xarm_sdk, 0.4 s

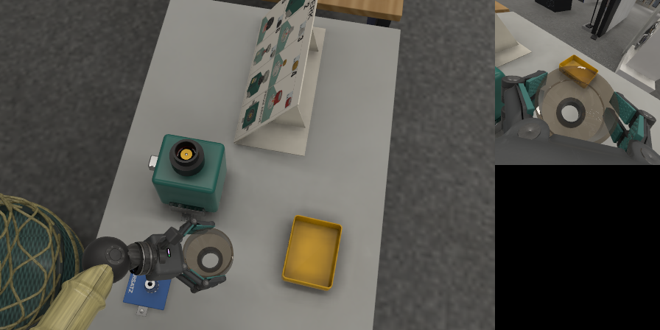R 806 -132 192, 81 16 -57, 19 -98 -1, 103. Camera 868 -387 1275, 1 39 -92, 100 -3 0
arm.set_servo_cartesian([806.0, -131.9, 192.3, -179.2, -55.3, 10.3])
arm.set_gripper_position(779)

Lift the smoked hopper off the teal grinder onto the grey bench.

arm.set_servo_cartesian([807.3, -140.7, 92.0, -179.1, -55.2, 5.6])
arm.set_gripper_position(720)
